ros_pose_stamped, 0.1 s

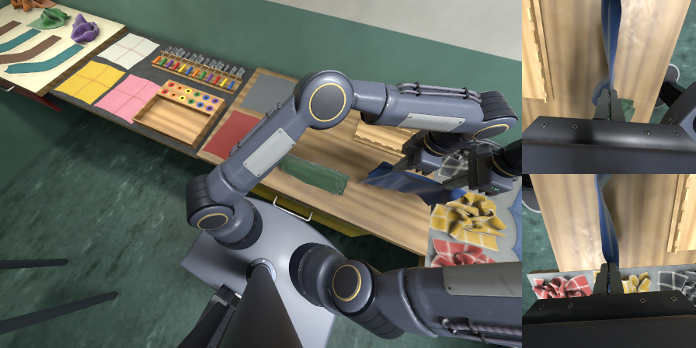R 454 -359 974, -1 1 -100, 100 9 -1, 2. L 438 -219 973, 0 0 -100, -100 -9 0, 2. Base. Head 30 66. Camera 24 27 1463, 35 20 -91, 50 -87 0
right_pose: {position: {x: 0.4544, y: -0.3589, z: 0.9745}, orientation: {x: -0.674, y: -0.738, z: 0.000, w: 0.010}}
right_gripper: {position: 0.0019}
left_pose: {position: {x: 0.4384, y: -0.2188, z: 0.9730}, orientation: {x: 0.740, y: -0.673, z: 0.000, w: 0.001}}
left_gripper: {position: 0.0017}
base: {forward: 0.0000, left: 0.0000, turn_left: 0.000}
head: {pan: 0.519, tilt: 1.154}

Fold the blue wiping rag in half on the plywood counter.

right_pose: {position: {x: 0.4528, y: -0.3589, z: 0.9730}, orientation: {x: -0.674, y: -0.738, z: -0.004, w: 0.007}}
right_gripper: {position: 0.0030}
left_pose: {position: {x: 0.4373, y: -0.2184, z: 0.9711}, orientation: {x: 0.740, y: -0.673, z: 0.003, w: -0.003}}
left_gripper: {position: 0.0028}
